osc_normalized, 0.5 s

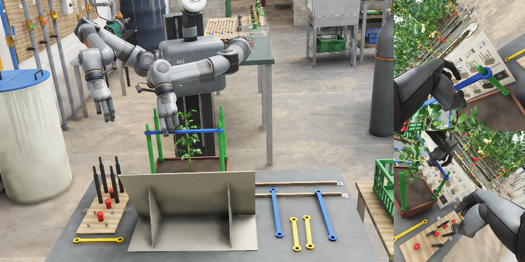R 496 -410 345, -2 1 -100, 99 17 -2, 29, tips 17 24 123, 26 70 125, 6 70 124, -13 40 67. L 649 -211 305, 5 11 -99, -100 9 -4, 14, tips 17 -25 108, 26 -68 109, 6 -43 74, -13 -40 66. Base. Camera 2014 -355 910, -90 16 -40, 21 97 -8

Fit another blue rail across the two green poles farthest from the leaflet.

[0.000, 0.000, 0.000, 0.000, 0.000, 0.000, 0.38, 0.000, 0.000, 0.000, 0.000, 0.000, 0.000, 0.000, 0.000, 0.000, 0.000, 0.000, 0.000, -0.236, 0.117, 0.382, -0.020, 0.002, -0.002, 0.69, 0.000, 0.000, 0.000, 0.000, 0.000, 0.000, 0.000, 0.000, 0.000, 0.000, 0.000, 0.000, 0.000, 0.000, 0.000]
